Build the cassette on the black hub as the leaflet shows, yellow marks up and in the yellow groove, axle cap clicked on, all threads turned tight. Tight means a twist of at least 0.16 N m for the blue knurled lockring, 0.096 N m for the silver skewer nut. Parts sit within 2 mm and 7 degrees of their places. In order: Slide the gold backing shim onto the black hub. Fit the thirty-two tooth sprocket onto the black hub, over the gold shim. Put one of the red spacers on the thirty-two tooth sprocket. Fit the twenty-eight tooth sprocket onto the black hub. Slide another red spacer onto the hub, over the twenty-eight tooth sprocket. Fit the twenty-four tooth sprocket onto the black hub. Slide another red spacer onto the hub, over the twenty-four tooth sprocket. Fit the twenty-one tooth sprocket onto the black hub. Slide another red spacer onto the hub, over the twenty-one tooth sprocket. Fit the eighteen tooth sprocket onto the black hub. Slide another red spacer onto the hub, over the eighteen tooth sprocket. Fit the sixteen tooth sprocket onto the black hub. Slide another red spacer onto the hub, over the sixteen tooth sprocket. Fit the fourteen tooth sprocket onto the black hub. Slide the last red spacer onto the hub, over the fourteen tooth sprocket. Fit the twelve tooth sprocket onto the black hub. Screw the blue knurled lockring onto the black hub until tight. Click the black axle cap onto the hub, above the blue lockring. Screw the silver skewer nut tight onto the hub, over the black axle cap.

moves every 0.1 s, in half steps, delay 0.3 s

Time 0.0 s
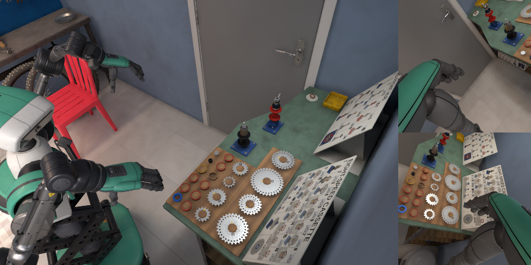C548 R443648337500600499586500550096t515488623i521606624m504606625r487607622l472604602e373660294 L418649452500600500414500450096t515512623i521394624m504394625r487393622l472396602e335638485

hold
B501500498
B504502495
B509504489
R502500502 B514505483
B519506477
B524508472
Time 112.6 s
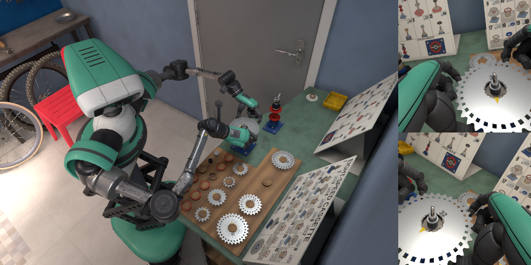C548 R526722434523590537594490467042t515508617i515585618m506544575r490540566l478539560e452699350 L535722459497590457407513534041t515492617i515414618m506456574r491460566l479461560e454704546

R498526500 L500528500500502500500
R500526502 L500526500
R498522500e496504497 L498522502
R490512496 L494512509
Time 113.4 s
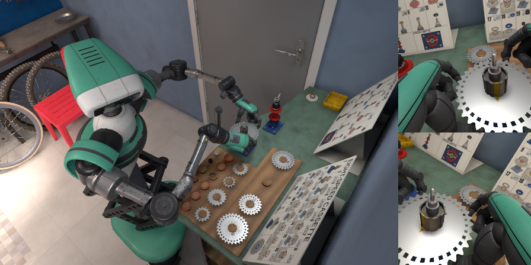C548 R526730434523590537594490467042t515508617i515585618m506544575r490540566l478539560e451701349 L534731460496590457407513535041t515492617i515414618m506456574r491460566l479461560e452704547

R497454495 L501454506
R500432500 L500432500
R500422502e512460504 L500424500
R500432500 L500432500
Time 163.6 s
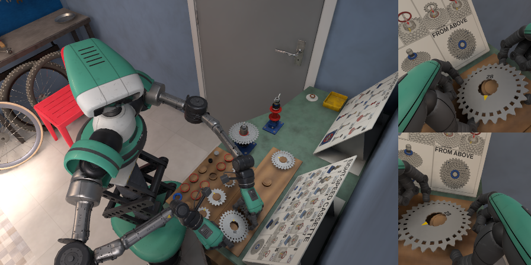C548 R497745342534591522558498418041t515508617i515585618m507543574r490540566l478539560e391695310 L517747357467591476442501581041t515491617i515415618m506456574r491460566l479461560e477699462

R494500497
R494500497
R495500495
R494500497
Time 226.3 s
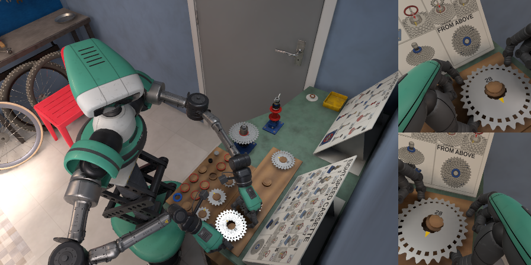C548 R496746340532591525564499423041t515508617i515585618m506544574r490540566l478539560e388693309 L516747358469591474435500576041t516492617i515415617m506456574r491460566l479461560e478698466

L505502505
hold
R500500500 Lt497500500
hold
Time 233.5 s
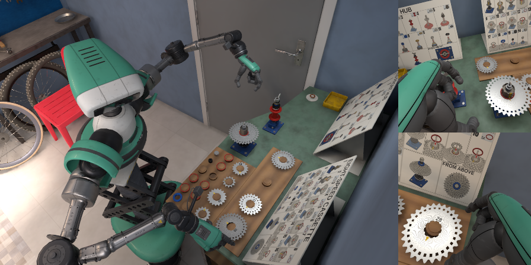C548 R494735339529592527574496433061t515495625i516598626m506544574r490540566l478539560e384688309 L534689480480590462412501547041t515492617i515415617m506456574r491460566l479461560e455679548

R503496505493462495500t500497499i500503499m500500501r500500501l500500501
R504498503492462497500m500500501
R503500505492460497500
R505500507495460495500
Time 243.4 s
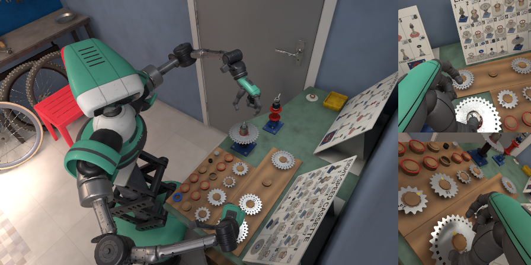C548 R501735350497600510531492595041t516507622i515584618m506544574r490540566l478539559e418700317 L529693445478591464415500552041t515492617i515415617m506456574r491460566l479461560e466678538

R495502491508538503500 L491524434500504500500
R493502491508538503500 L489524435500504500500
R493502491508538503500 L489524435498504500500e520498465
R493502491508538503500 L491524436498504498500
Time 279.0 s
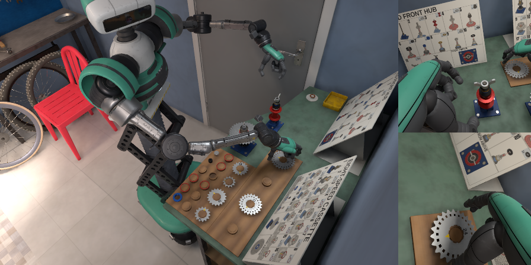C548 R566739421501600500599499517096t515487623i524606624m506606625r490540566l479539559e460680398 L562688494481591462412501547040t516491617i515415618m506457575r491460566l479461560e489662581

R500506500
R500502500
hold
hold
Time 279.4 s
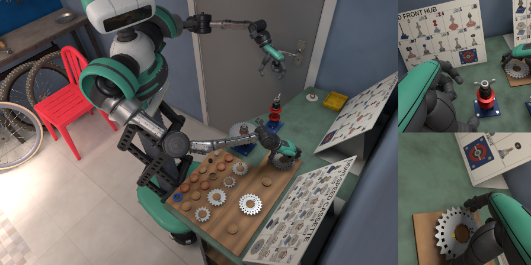C548 R566743421500600500599500517096t515487623i524606624m506606625r490540566l479539559e461681401 L562688494481591462412501547040t516491617i515415618m506457575r491460566l479461560e489662581

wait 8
Rt500506502i500495501m500495500
hold
Rm501500500
Rt500509502i500498501m500499501
Rt500510502i500497501m500497501r500500497l500500498
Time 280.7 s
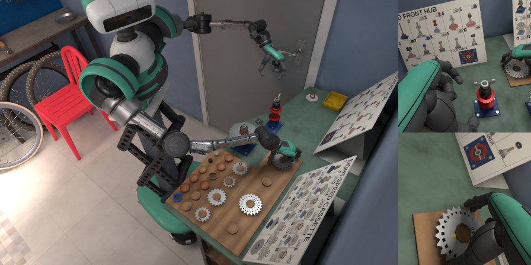C548 R566744421500600500599500517096t515488623i524606624m506606625r490540566l479539559e461681401 L562688494481591462412501547040t516491617i515415618m506457575r491460566l479461560e489662581

Rl501500497
Ri499496501r500500497
Rm500496500r500500497l501501498
R500498500r500500497l500500498
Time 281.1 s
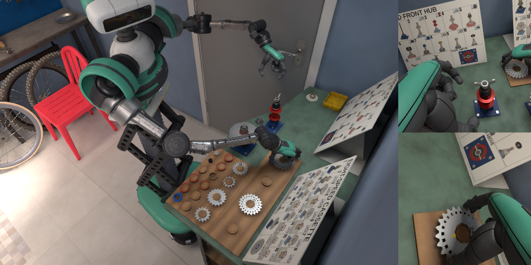C548 R566743421500600500599500517096t515492624i524603625m506604626r490540566l479539559e461681401 L562688494481591462412501547040t516491617i515415618m506457575r491460566l479461560e489662581

R500492500l500500498
R500482500r500501498l500501498
R500466500e499490482
R500448500t500495499i500501499r500500504l500499503
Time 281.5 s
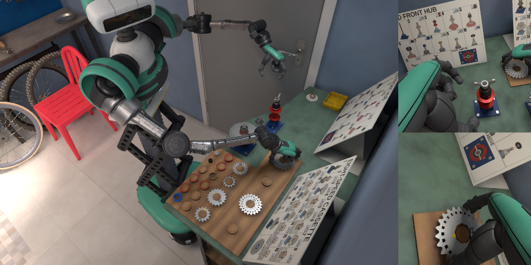C548 R566743421500600500599500517095t515492624i524602625m506604625r490540561l479539555e461681401 L562688494481591462412501547040t516491617i515415618m506457575r491460566l479461560e489662581

R496426501l500499504
R487408508
R468404519r500500502l500500502
R452412531r500500502l500500502
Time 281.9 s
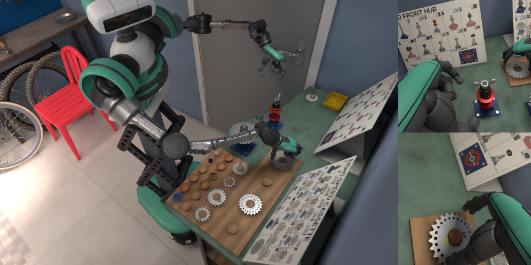C548 R566735421500600500599500517088t515497625i523599626m506600626r491540562l479539555e461679397 L562688494481591462412501547040t516491617i515415618m506457575r491460566l479461560e489662581

R438420540502502502500
R432426543
R425436548
R418448551e479500478
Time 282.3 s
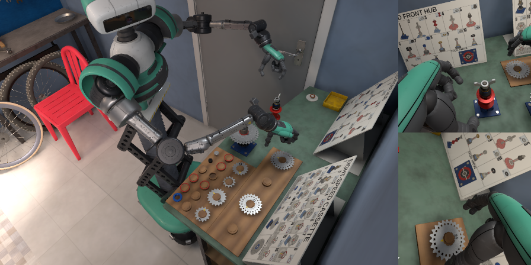C548 R559716426501600500599499516092t515493624i523600625m506600626r491540565l479539559e458678391 L562688494481591462412501547040t516491617i515415618m506457575r491460566l479461560e489662581

R414464554
R411480556
R420502552
R434518542
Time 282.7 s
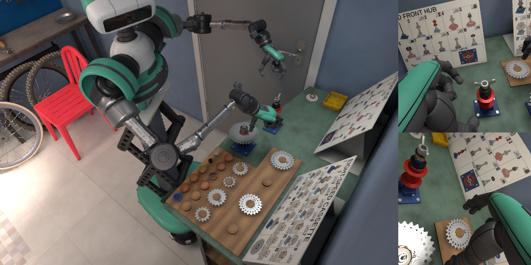C548 R543704436501600500599499516092t515493624i523600625m506600626r491540565l479539559e453678385 L562688494481591462412501547040t516491617i515415618m506457575r491460566l479461560e489662581

R455534529
R473544518
R488544508
R498538502
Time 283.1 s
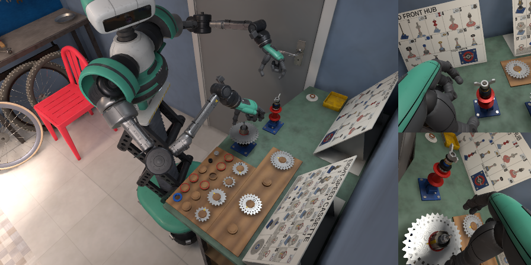C548 R528705445501600500599499516092t515493624i523600625m506600626r491540565l479539559e447682384 L562688494481591462412501547040t516491617i515415618m506457575r491460566l479461560e489662581

R500524500
hold
hold
hold
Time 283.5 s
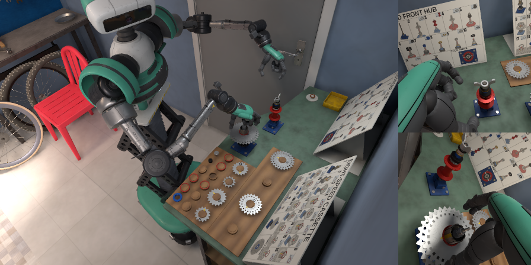C548 R526713447500600500599500516092t515493624i523600625m506600626r491540565l479539559e444685384 L562688494481591462412501547040t516491617i515415618m506457575r491460566l479461560e489662581

hold
R500476498t500498499i500503500m500503499
R507454495t500495498i500505499m500506499
R527442482t500495499m500506500
R552450466
R573470451i500501500
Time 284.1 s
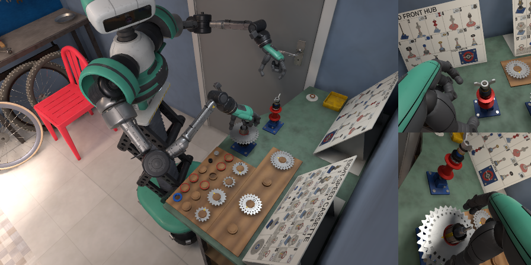C548 R526713447500600500599500516093t515493624i523601625m506601625r491540565l479539559e444685384 L562688494481591462412501547040t516491617i515415618m506457575r491460566l479461560e489662581

R584496445500498500500
R587522444e526480504
R582538445
R576554448
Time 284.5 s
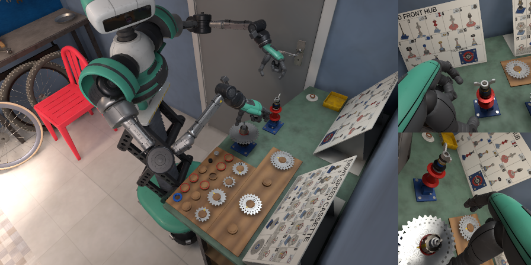C548 R536703441500600500599500516096t515488623i523606624m506607625r491540565l479539559e450680385 L562688494481591462412501547040t516491617i515415618m506457575r491460566l479461560e489662581

R569566453
R562574460499500496500
R552580466
R537584474
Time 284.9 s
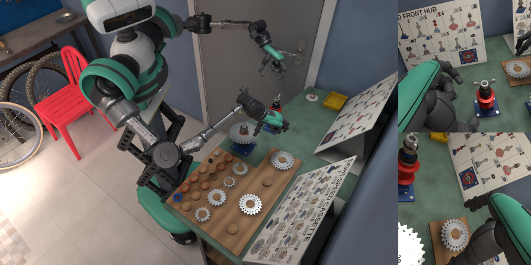C548 R553710429499600500599501517096t515488623i523606624m506607625r491540565l479539559e455677387 L562688494481591462412501547040t516491617i515415618m506457575r491460566l479461560e489662581

R523584482
R512570492500498498500
R504550499
R500526500498500498500
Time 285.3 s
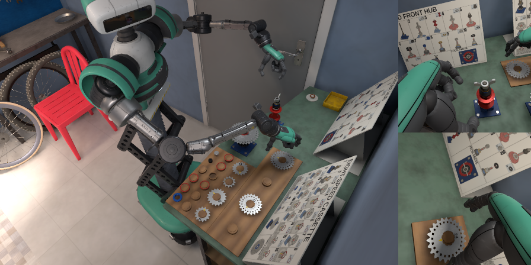C548 R564725422500600500599500517096t515488623i523606624m506607625r491540565l479539559e459678393 L562688494481591462412501547040t516491617i515415618m506457575r491460566l479461560e489662581

hold
hold
hold
R500514500
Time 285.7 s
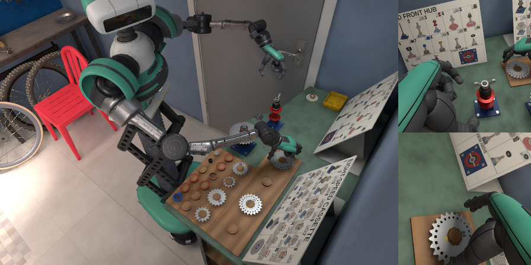C548 R565736421500600500598500518096t515488623i523606624m506607625r491540565l479539559e460680397 L562688494481591462412501547040t516491617i515415618m506457575r491460566l479461560e489662581

R500528500500502500500
R498530500
R500522500500502500500
R500516500
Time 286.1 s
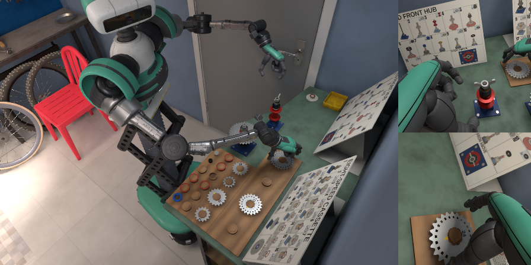C548 R565737421501600500598499517096t515488623i523606624m506607625r491540565l479539559e460680397 L562688494481591462412501547040t516491617i515415618m506457575r491460566l479461560e489662581

R500514500
R500508500
hold
hold
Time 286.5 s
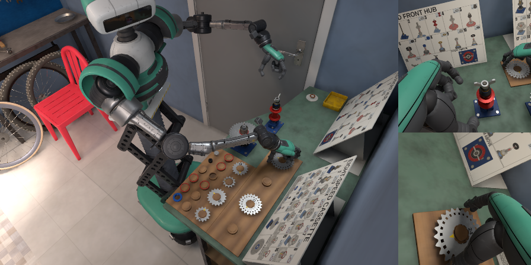C548 R565742421501600500599499516096t515488623i523606624m506607625r491540565l479539559e460681399 L562688494481591462412501547040t516491617i515415618m506457575r491460566l479461560e489662581

Rt500502501i500497501m500497500
Rt500504501i500495501m500495500
Rt500505501
Rt500502501i500499500m500499500
Rt500506502i500498501m500498500r499500499l500500499
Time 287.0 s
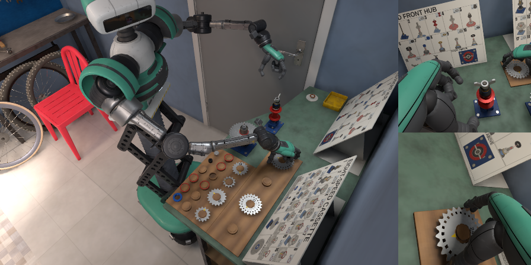C548 R565744421501600500599499516096t515489623i523604625m506605625r491540565l479539559e460681399 L562688494481591462412501547040t516491617i515415618m506457575r491460566l479461560e489662581

Rt500507502i500497501r500500497l501500497
Rt500508502i500495501m500496500
R500492500m500495501r500500497
R500482500r500500497l500500498
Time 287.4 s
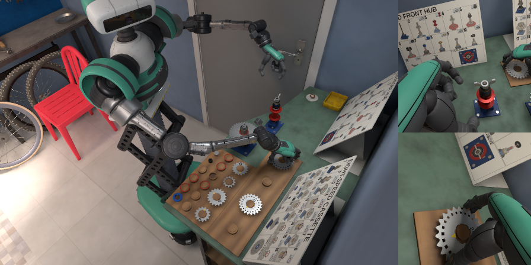C548 R565743421501600500599499516096t515491624i524603625m506604625r490540565l478539559e460681399 L562688494481591462412501547040t516491617i515415618m506457575r491460566l479461560e489662581

R500464500t500506502l500500498
R498448500t500507502r500501497l500501498
R495426503
R488408508e495480467
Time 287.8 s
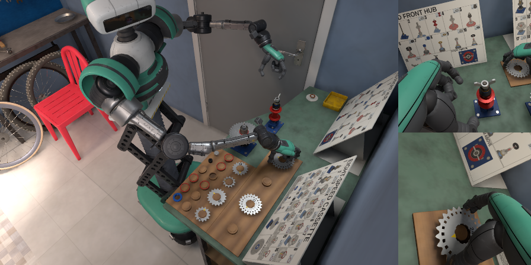C548 R565741421501600500599499516096t515491624i524601625m506603626r490540561l479539555e460681399 L562688494481591462412501547040t516491617i515415618m506457575r491460566l479461560e489662581

R470404521t500503500r499501499l500501499e490482462
R452412531t500495498i500503499m500501499r500499507l500499506
R441420539t500497499i500501499m500500499r500499507l500499505
R434424544500500502500t500495499i500502500m500501500r500500503l500499502
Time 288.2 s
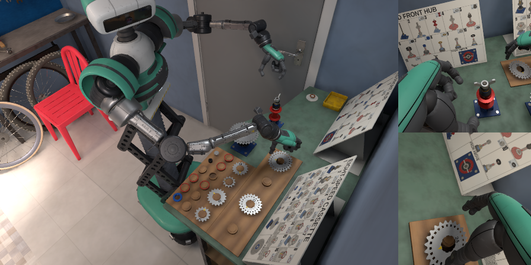C548 R564725422501600500599499516085t515498626i524598626m506599626r490541559l479540554e459679394 L562688494481591462412501547040t516491617i515415618m506457575r491460566l479461560e489662581

R427434549i500501500m500501500r500500502l500500502
R434452546
R461478528l500500502
hold
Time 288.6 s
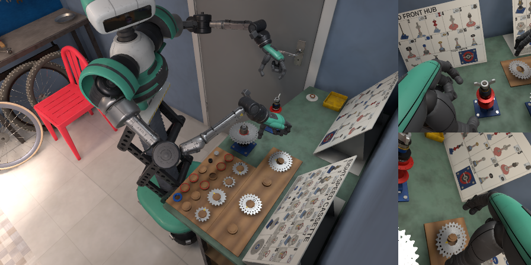C548 R553710429502600499599498516090t515495625i524599625m506599625r490540565l478539558e455677387 L562688494481591462412501547040t516491617i515415618m506457575r491460566l479461560e489662581

hold
R500500500l501500500
hold
Rt500499500i500501500m500501500
